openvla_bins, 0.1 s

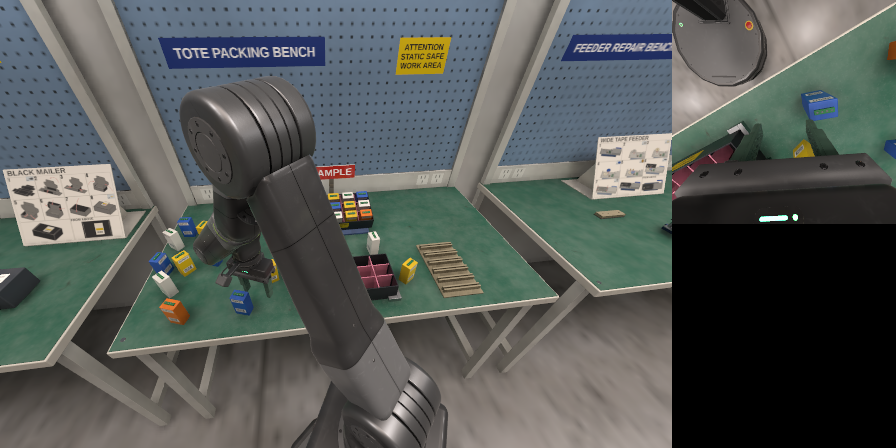R -223 188 732, 0 77 64, -96 -18 22, 62. Base. Camera 727, 0 -77 -63

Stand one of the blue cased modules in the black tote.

120 128 129 128 125 126 143 128 128 128
